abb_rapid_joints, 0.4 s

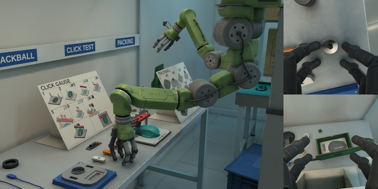R joints 22 0 77 67 58 -129 126, 603 -351 365, 67 -6 -74, -9 -100 0, 74, tips 18 -45 146, 18 45 147, -18 45 147, -18 -45 147. L joints 35 -21 74 42 40 -118 -15, 414 429 15, 0 0 -100, -94 35 0, 37, tips 19 26 147, 18 -26 147, -18 -27 147, -18 26 147. Torso joints 714. Base. Camera -142 1380 562, 43 -86 -25, -89 -45 1
T_ROB_R: MoveAbsJ [21.6,-0.5,77.1,67.2,57.6,-128.8,126.3], vmax, fine, tool0;
T_ROB_R: g_MoveTo 74.2;
T_ROB_R: Set_thumb [18.4,-44.9,146.4];
T_ROB_R: Set_index [18.4,45.3,146.7];
T_ROB_R: Set_middle [-18.4,45.4,146.6];
T_ROB_R: Set_ring [-18.4,-45.2,146.8];
T_ROB_L: MoveAbsJ [34.8,-20.5,74.1,42.3,39.9,-118.1,-15.3], vmax, fine, tool0;
T_ROB_L: g_MoveTo 36.5;
T_ROB_L: Set_thumb [18.6,26.4,146.7];
T_ROB_L: Set_index [18.4,-26.1,146.7];
T_ROB_L: Set_middle [-18.4,-26.7,146.7];
T_ROB_L: Set_ring [-18.4,25.9,146.5];
Set_torso [713.7];
Set_base [0.0,0.0,0.0];

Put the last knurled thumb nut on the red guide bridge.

T_ROB_R: g_MoveTo 74.6;
T_ROB_R: Set_thumb [18.4,-44.8,146.4];
T_ROB_R: Set_index [18.4,45.0,146.7];
T_ROB_R: Set_middle [-18.4,44.6,146.9];
T_ROB_R: Set_ring [-18.4,-45.2,146.7];
T_ROB_L: g_MoveTo 10.4;
T_ROB_L: Set_thumb [18.6,17.3,146.7];
T_ROB_L: Set_index [18.4,-17.6,146.8];
T_ROB_L: Set_middle [-18.4,-17.0,146.8];
T_ROB_L: Set_ring [-18.4,17.3,146.5];
